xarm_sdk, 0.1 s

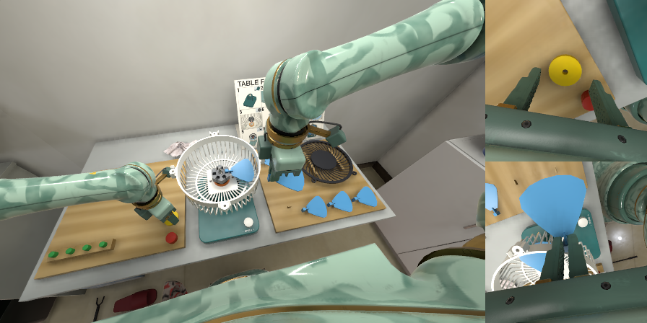R 327 -136 1045, 0 0 -100, -99 13 0, 8. L 373 183 843, 0 0 -100, -74 -67 0, 66. Base. Camera 138 -17 1367, 59 -13 -79, -22 -98 0
right.set_servo_cartesian([326.7, -136.0, 1044.5, 179.8, 0.0, -97.7])
right.set_gripper_position(61)
left.set_servo_cartesian([372.8, 182.8, 843.4, -179.9, -0.1, -47.6])
left.set_gripper_position(511)
base.move(0.0, 0.0, 0.0)

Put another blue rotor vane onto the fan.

right.set_servo_cartesian([352.9, -90.6, 1064.1, 179.8, 0.0, -113.2])
right.set_gripper_position(0)
left.set_servo_cartesian([373.2, 183.1, 843.3, -180.0, -0.1, -47.6])
base.move(0.0, 0.1, 0.0)
